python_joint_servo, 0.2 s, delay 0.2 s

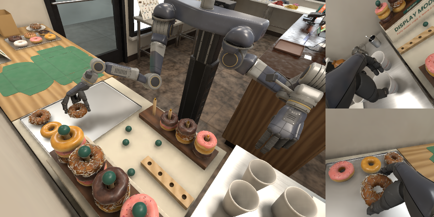R joints -23 40 49 85 -12 -69 18, 638 -252 73, 30 39 -87, 79 -62 -1, 85, tips 14 -3 125, 24 96 126, 6 96 126, -10 40 59, -21 41 53. L joints 98 76 -53 100 84 -91 -5, 375 485 258, 0 0 -100, -100 1 0, 39, tips 15 -20 125, 24 -74 125, 6 -74 125, -10 -40 66, -21 -39 59. Torso joints 581. Base. Camera 868 415 689, -60 -42 -68, -64 76 9
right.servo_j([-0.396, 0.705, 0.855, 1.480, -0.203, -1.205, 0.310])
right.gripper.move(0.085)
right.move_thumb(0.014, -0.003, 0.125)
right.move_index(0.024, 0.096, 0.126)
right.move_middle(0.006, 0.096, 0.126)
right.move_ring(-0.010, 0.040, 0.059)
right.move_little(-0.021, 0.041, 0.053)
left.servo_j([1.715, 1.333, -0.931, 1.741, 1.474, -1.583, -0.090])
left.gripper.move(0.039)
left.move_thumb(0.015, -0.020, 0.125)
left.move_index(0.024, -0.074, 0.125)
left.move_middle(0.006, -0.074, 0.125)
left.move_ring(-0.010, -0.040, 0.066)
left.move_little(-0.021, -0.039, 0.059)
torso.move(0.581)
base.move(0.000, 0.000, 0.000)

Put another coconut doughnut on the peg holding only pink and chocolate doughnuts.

right.servo_j([-0.638, 0.609, 0.827, 1.763, -0.294, -1.368, 0.501])
right.gripper.move(0.069)
right.move_thumb(0.015, 0.000, 0.127)
right.move_index(0.023, 0.093, 0.126)
right.move_middle(0.006, 0.094, 0.126)
right.move_ring(-0.010, 0.042, 0.058)
right.move_little(-0.021, 0.041, 0.052)
left.servo_j([1.715, 1.334, -0.931, 1.742, 1.473, -1.583, -0.089])
left.move_little(-0.022, -0.039, 0.059)
